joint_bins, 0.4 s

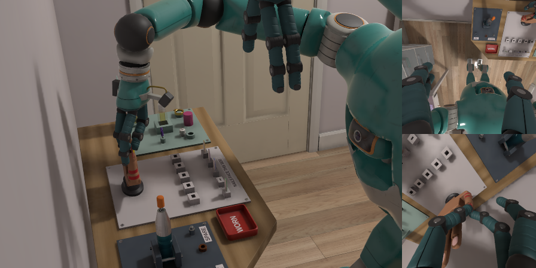R joints 122 62 -76 88 98 -90 1, 589 -158 940, 12 3 -99, 59 81 9, 17, tips 0 -2 143, 12 57 147, -12 7 142. L joints 163 64 -86 85 -48 114 -26, 417 139 1208, 0 0 -100, 0 -100 0, 126, tips 0 75 145, 12 -74 147, -12 -74 147. Torso joints 366. Base. Camera 668 794 1484, -20 -85 -49, -97 25 -5

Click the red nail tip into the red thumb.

128 128 128 128 128 128 128 107 128 102 130 128 137 129 128 150 131 128 128 128 128 128 128 128 255 128 128 128 128 128 128 128 128 128 128 128 128 128
